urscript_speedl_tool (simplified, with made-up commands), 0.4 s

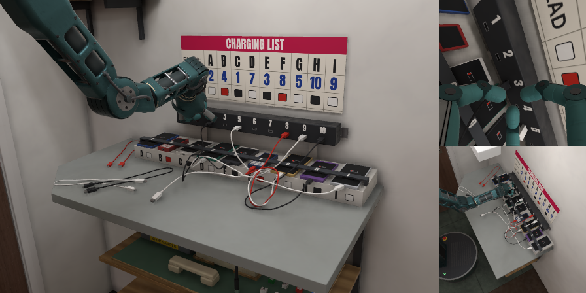R -60 322 1254, 33 55 77, 87 -48 -3, 22, tips 0 -19 136, 17 10 137, -17 10 137. Base. Camera 491, -1 33 95, 100 3 0

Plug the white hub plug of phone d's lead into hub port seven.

speedl(in_tool([-0.040, -0.009, -0.072, 0.70, 0.46, -0.99]), a=5)
rq_move(216)
set_thumb([0.000, 0.000, 0.000])
set_index([0.000, 0.000, 0.000])
set_middle([0.000, 0.000, 0.000])
set_base([0.000, 0.000, 0.000])
